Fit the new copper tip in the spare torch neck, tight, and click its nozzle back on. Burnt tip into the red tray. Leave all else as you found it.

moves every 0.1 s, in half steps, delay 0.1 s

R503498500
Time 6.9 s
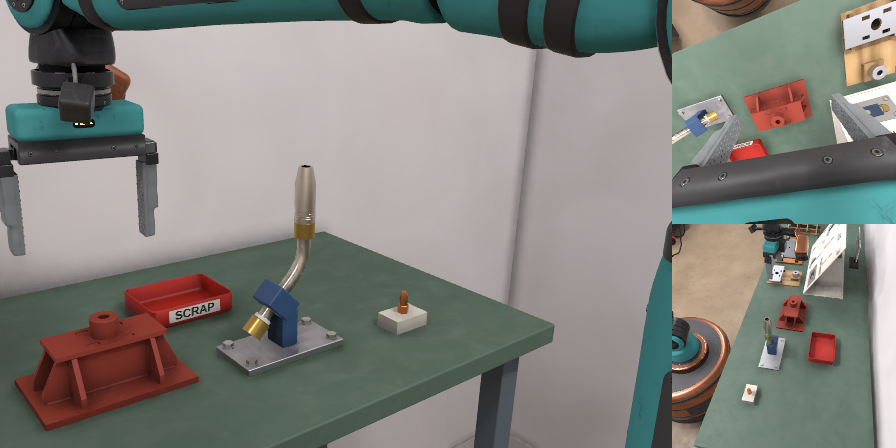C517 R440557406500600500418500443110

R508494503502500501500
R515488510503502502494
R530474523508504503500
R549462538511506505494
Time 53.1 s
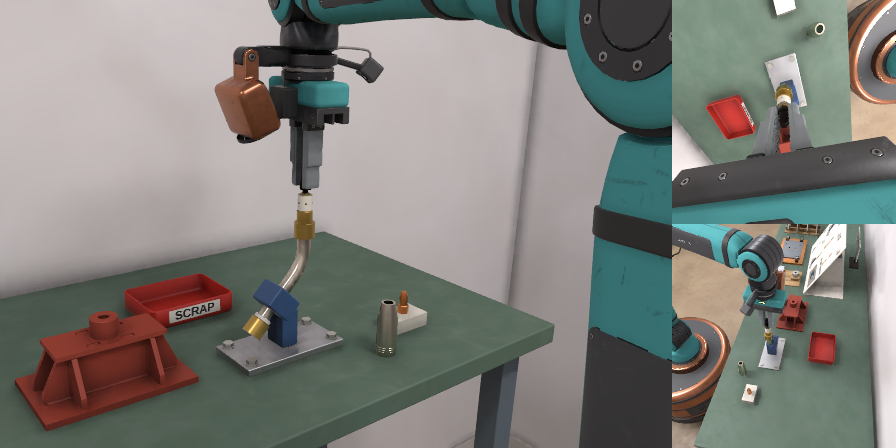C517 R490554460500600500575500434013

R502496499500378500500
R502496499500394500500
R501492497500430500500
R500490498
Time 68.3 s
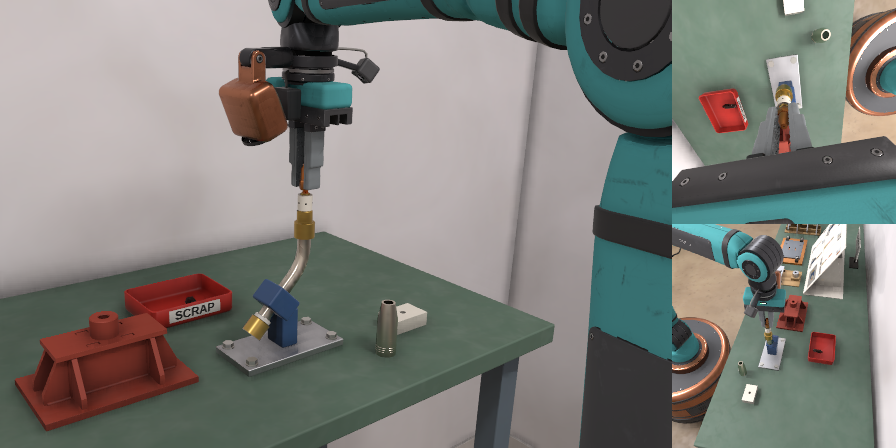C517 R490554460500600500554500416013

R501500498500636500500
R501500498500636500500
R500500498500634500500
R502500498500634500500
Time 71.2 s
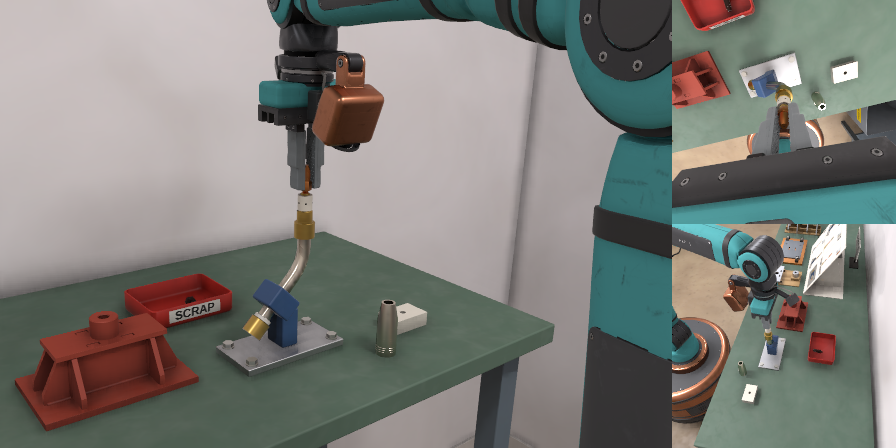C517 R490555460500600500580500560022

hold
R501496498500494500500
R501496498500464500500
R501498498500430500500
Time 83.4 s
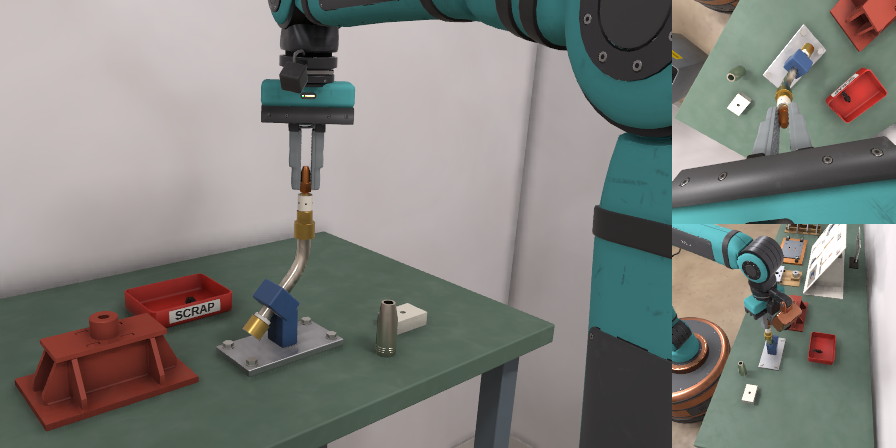C517 R490555460500600500401500512013

R502498500500634500500
R502498499499634498500
R502498499499634498500
R501498498498634499500
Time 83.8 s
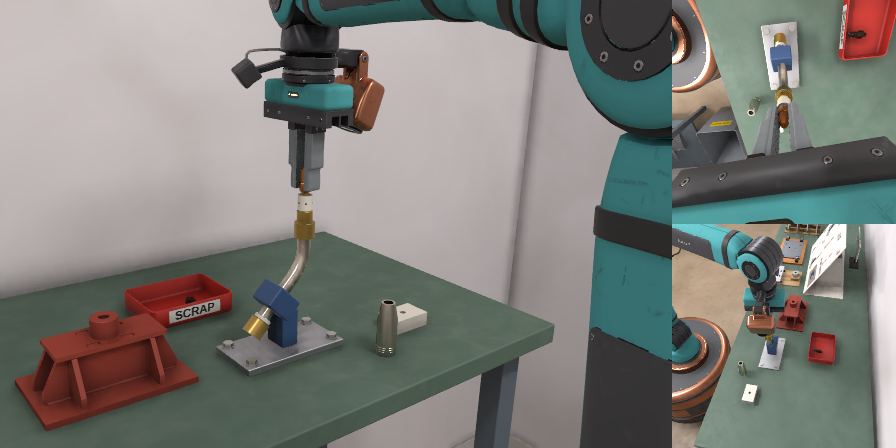C517 R490555460499600500443500582013

R501498498500634500500
R502498499500632500500
R502498498500632500500
R502498498500628500500
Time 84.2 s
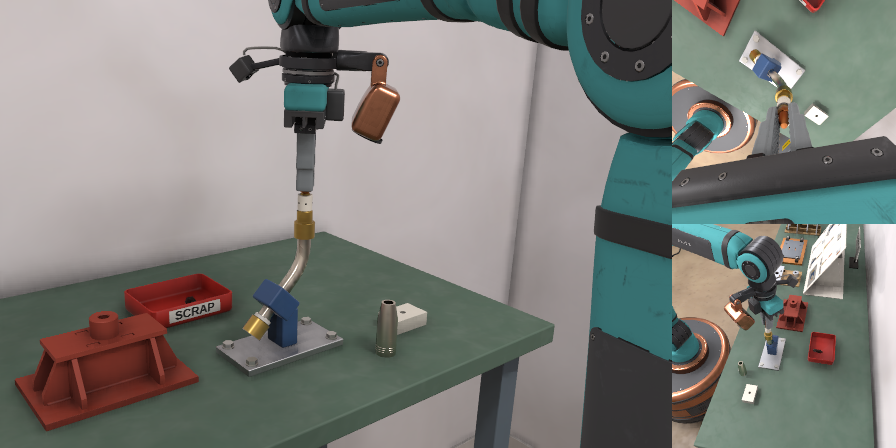C517 R490555460499600500522500597013

R502498499499618498500
R502498499498588501500
R502498499500548500500
R501498498500518500500
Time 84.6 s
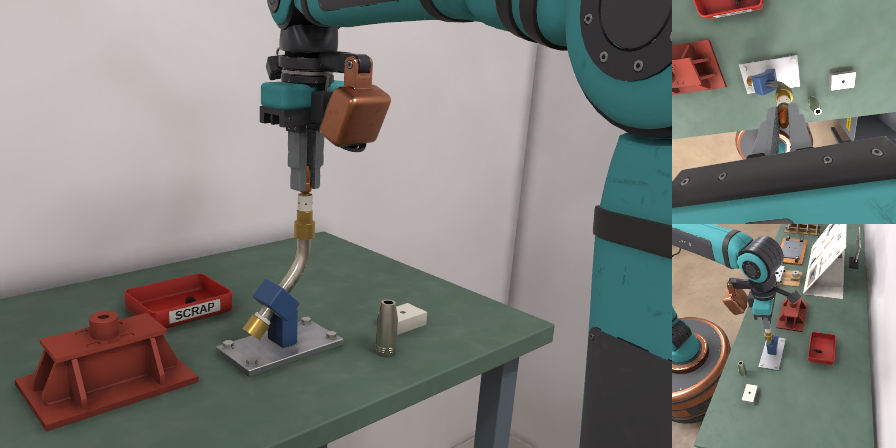C517 R490555460500600500578500563013

hold
hold
hold
R501498498500498500514
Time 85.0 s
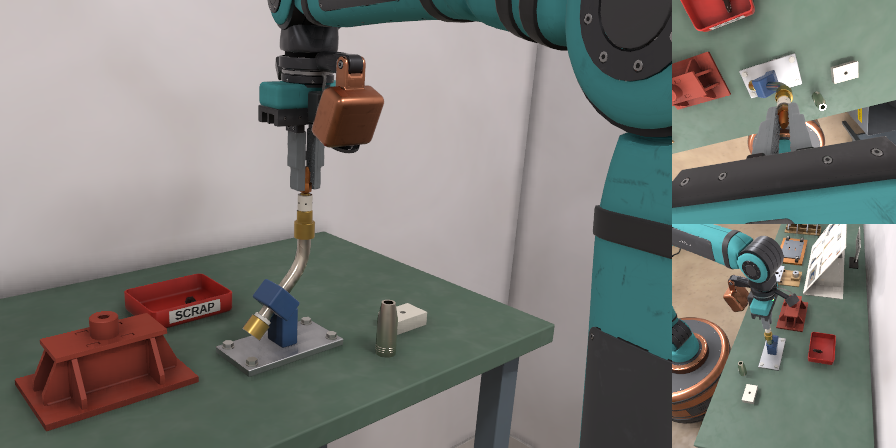C517 R490555460500600500580500559013

R501498498500498500509
hold
hold
R501498498500482500500
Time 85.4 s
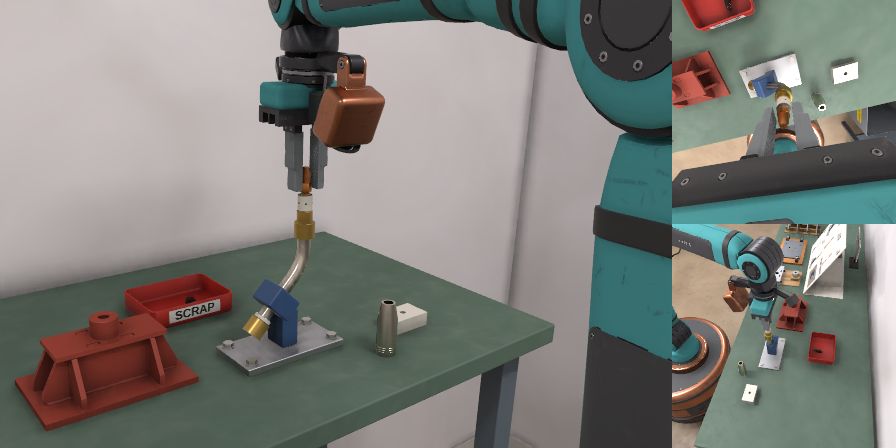C517 R490555460500600500580500560022

R501498498500448500500
R501498498500412500500
R500498497500386500500
R500498497500372500500
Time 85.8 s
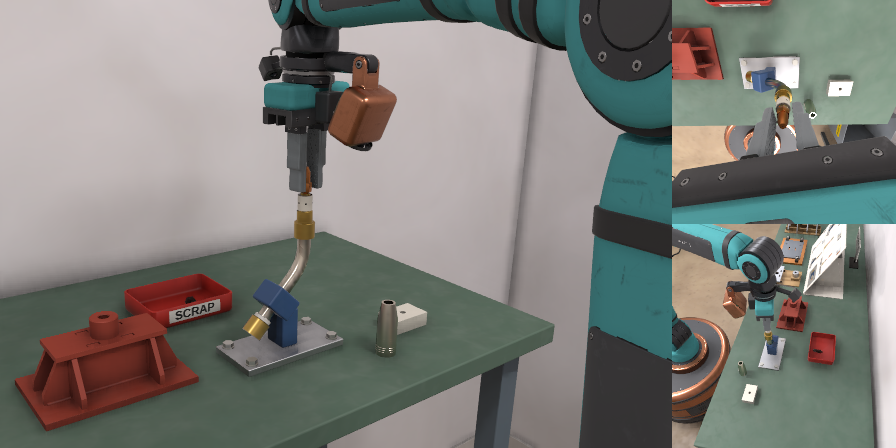C517 R490555460500600500546500589022

R501498497500366500500
R499496498502366499500
R500496498502366500500
R500498498502366500500
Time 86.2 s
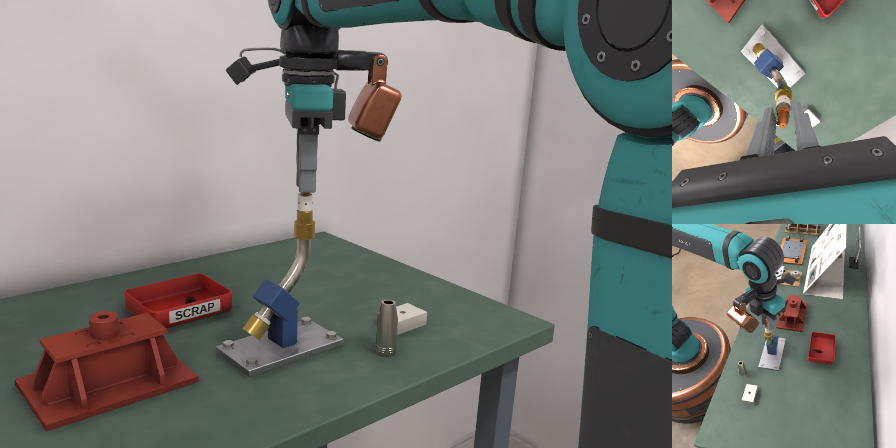C517 R490555460500600500465500594022

R501498496500366500500
R501498498500368500500
R500496497500368500500
R501498497501366502500
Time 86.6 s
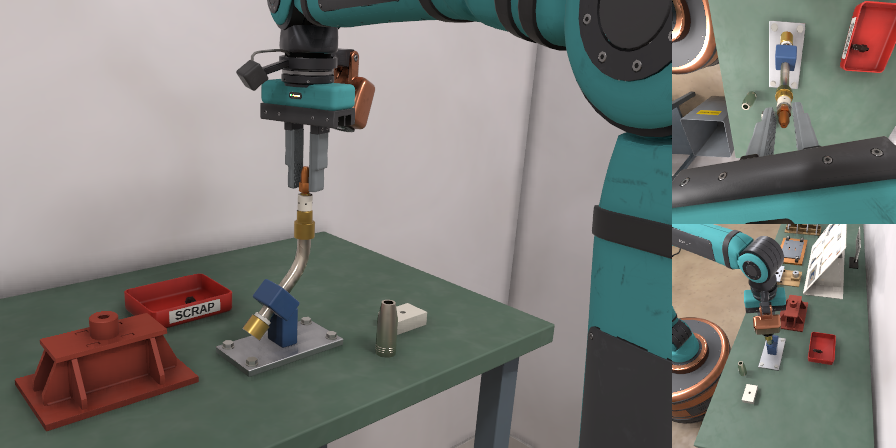C517 R490555460500600500407500537022

R501498497501366502500
R502498498500366502500
R500498498500368500500
R501498498500366500500
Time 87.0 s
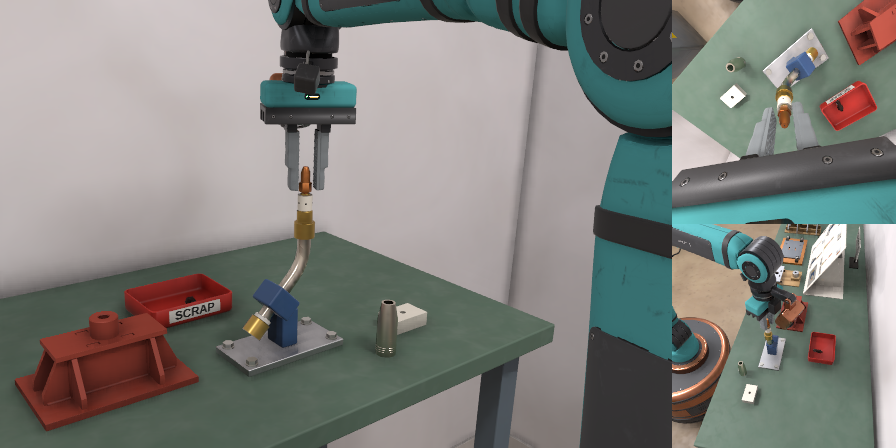C517 R490555460500600500411500455022

R501498498500366500500
R501498498500366500500
R500498497500368500500
R499498498500368500500
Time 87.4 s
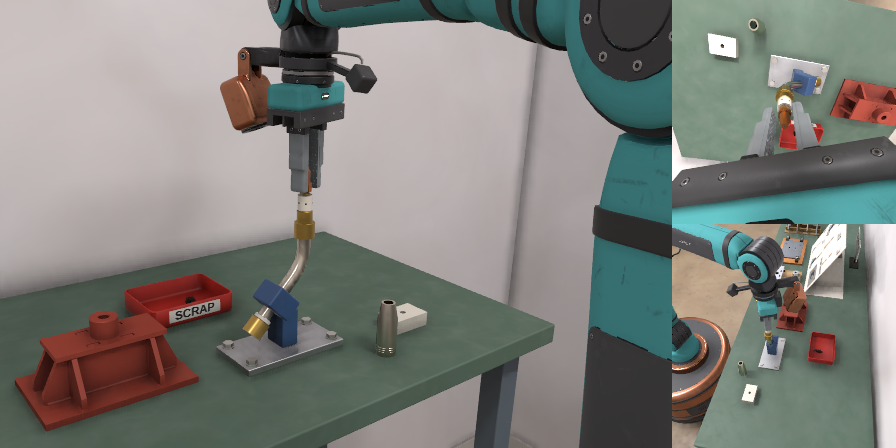C517 R490555460500600500473500404022

R499496498500366500500
R500496498500366500500
R502496498500366500500
R501498498500372500500
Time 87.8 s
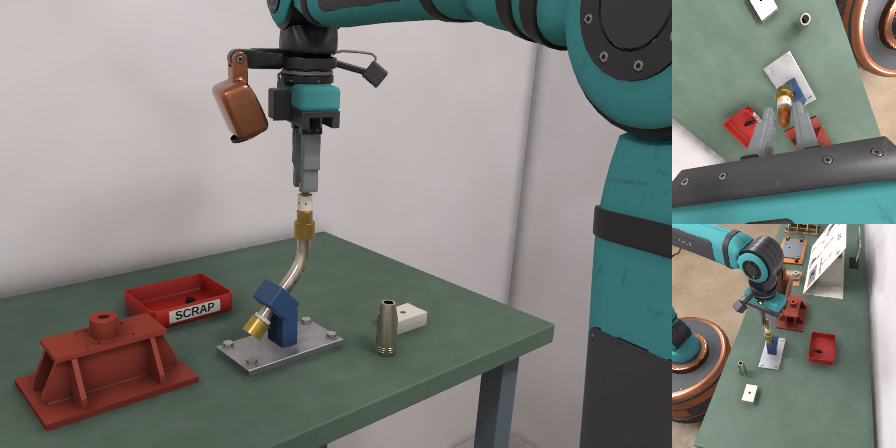C517 R490555460500600500554500416022

R501498498500384500500
R500498497500412500500
R500498497500452500500
R501498497500482500500
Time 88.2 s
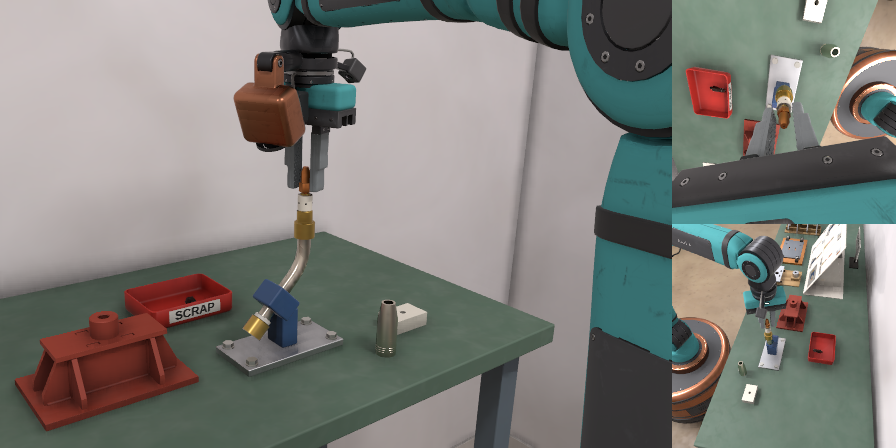C517 R490555460500600501591500460022

hold
R501498497500500500478
hold
hold
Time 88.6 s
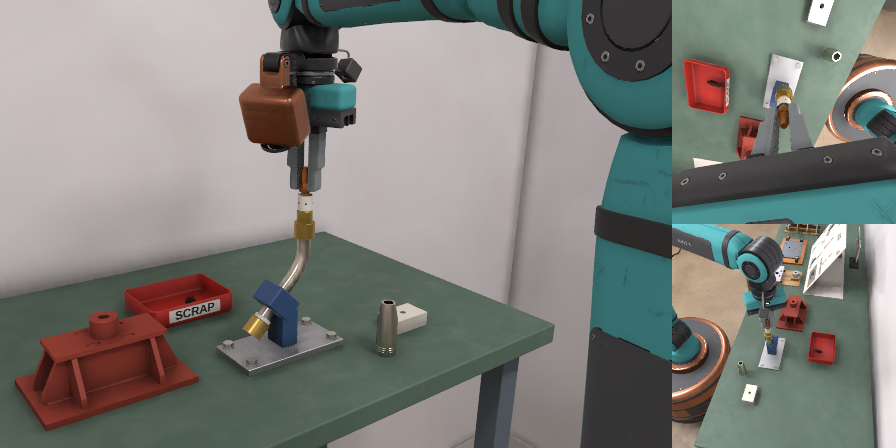C517 R490555460500600500592500461013

hold
R501498497500520500500
R501498497500554500500
R501498497500590500500
R502498499498614501500
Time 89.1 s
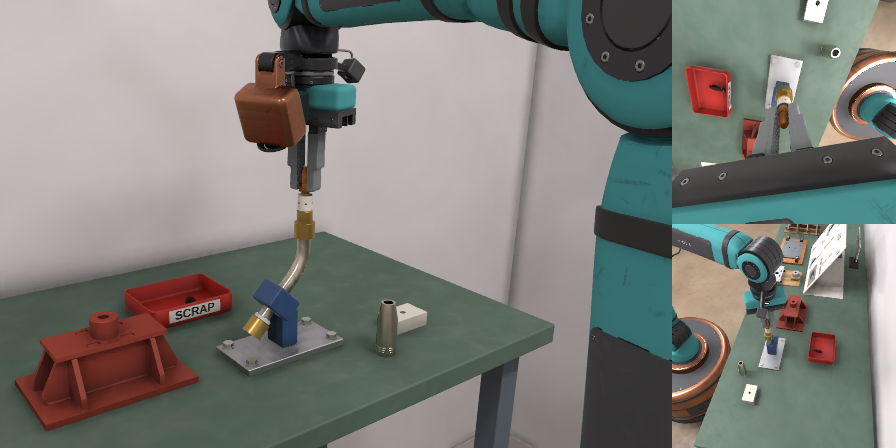C517 R490555460500600500583500444013

R502498499498626501500
R501498498500632500500
R501498498500634500500
R501498498500634500500
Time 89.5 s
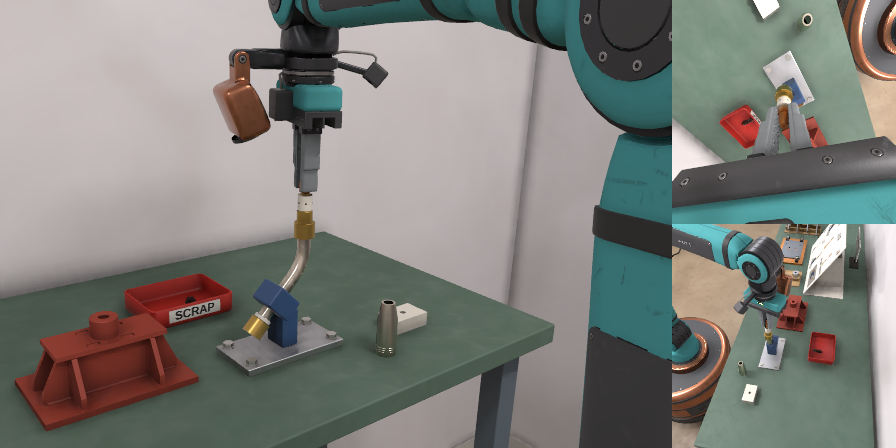C517 R490555460500600500519500402013

R500498498500634500500
R500498498500634500500
R502498499500634500500
R502498499500632500500
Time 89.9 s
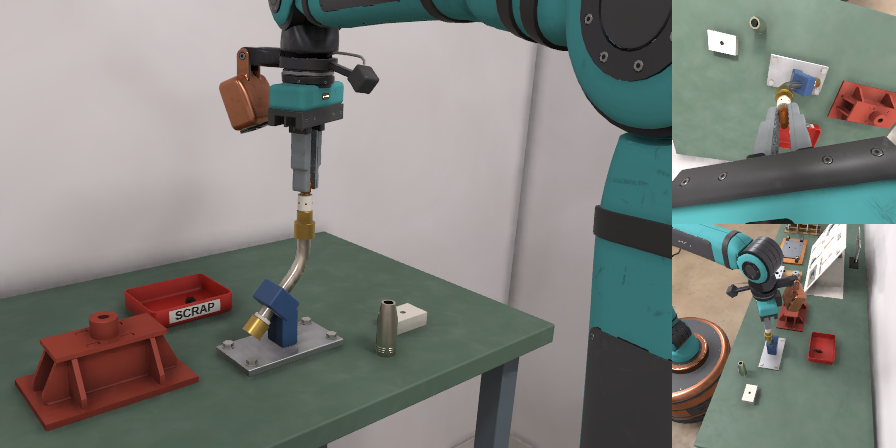C517 R490555460500600500439500420013

R501498499500632500500
R501498498500634500500
R501498498500634500500
R500498498500634500500
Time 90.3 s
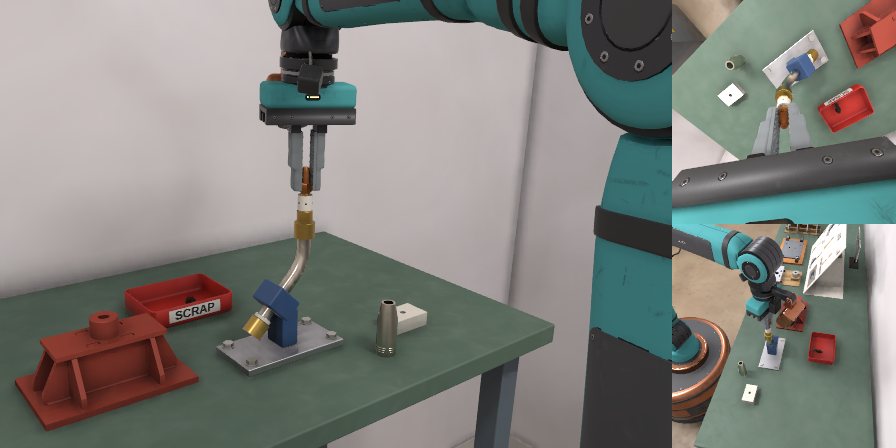C517 R490555460500600500400500492013

R502498498500632500500
R502498500500634500500
R502498499500634500500
R502498499500634500500
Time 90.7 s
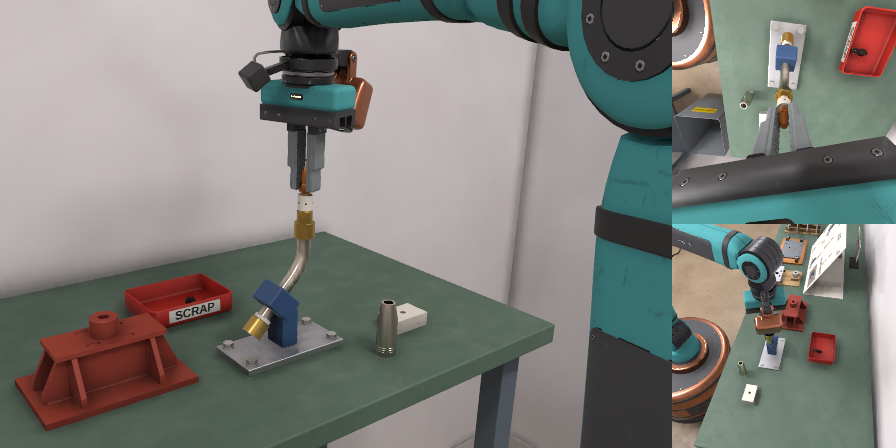C517 R490555460500600500427500568013

R501498498500634500500
R501498498500634500500
R501498498500634500500
R502498498500632500500
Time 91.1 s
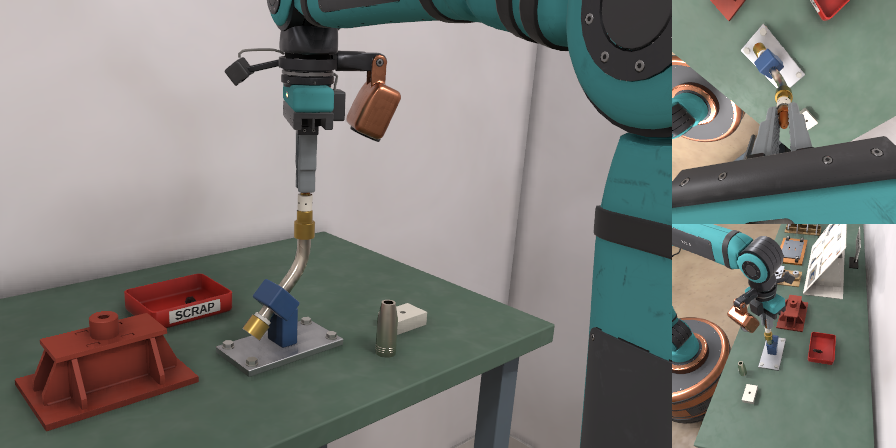C517 R490555460500600500502500600013

R502498498498626500500
R502498499498616501500
R502498499500588500500
R502498499500550500500
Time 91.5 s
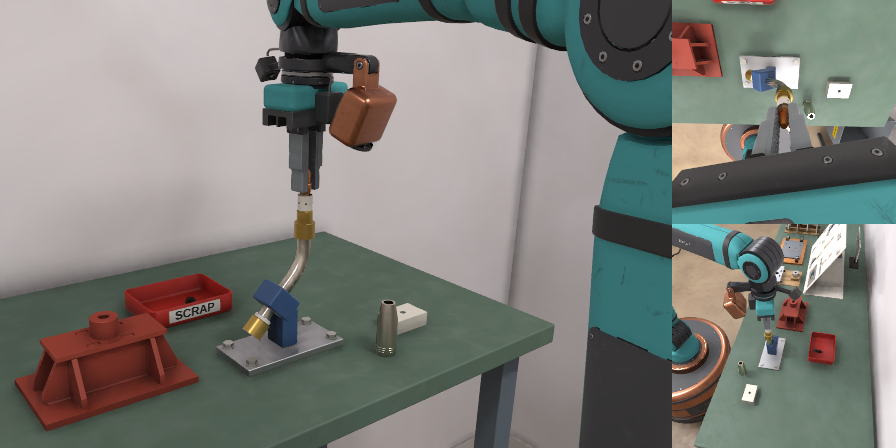C517 R490555460500600500571500570013

hold
hold
hold
R501498498500500500515
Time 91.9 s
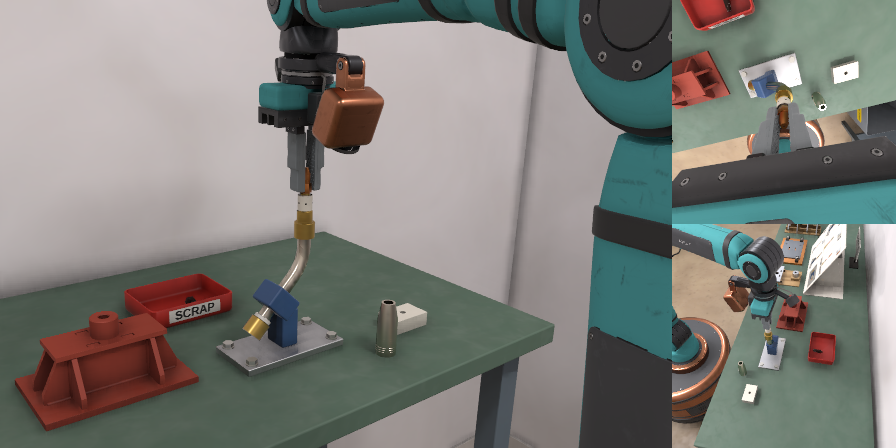C517 R490555460500600500580500560013

R501498498500500500509
hold
hold
R500498497500496500500
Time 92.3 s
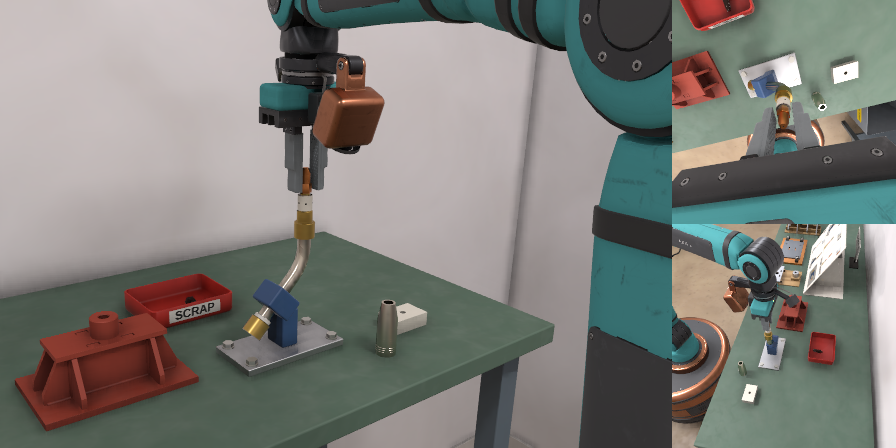C517 R490555460500600500580500560022

R500498497500476500500
R501498498500450500500
R501498498502414501500
R501496499501388501500
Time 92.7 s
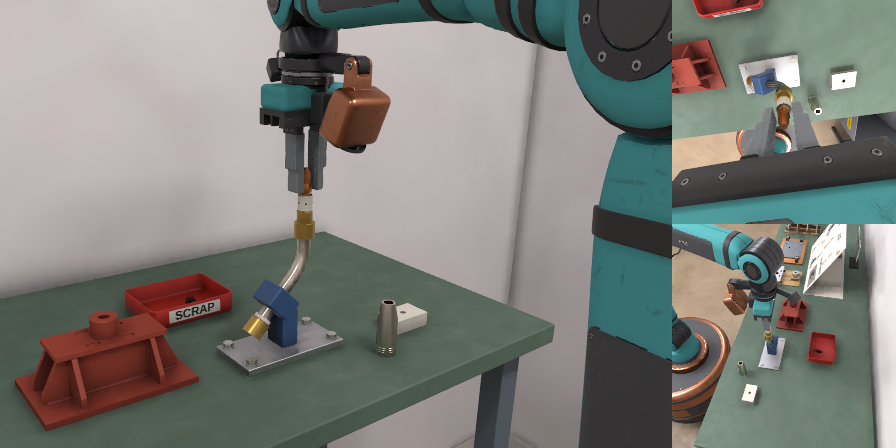C517 R490555460500600500562500579022

R500496497500372500500
R501496497500368500500
R499498498500366500500
R500498498500366500500
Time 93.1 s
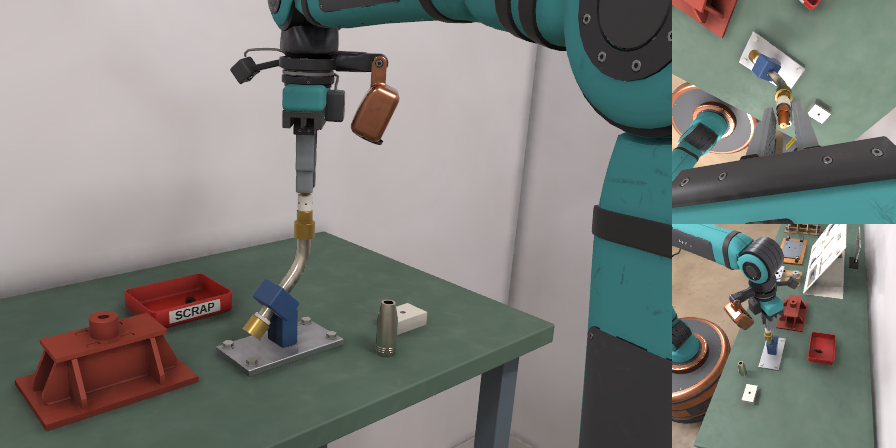C517 R490555460500600499485500599022

R500498498502366500500
R501498498502366501500
R502498497502366501500
R500498497500368500500
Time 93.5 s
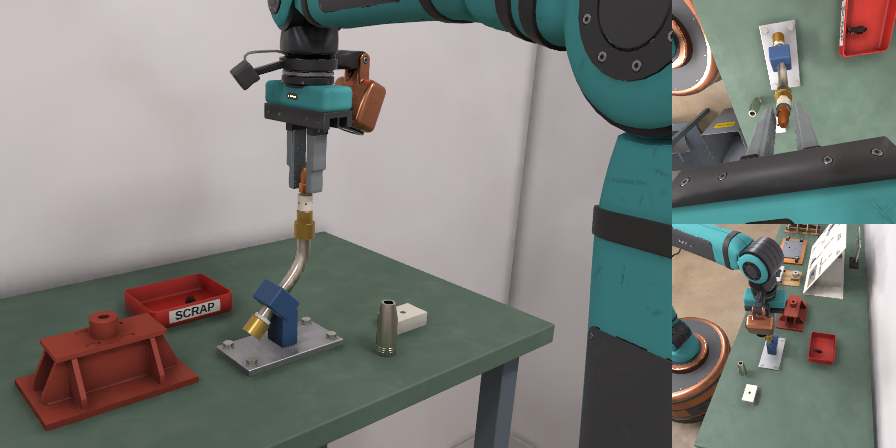C517 R490555460500600500416500555022

R501498497500368500500
R499498498500368500500
R502498498500366502500
R500498498500366502500
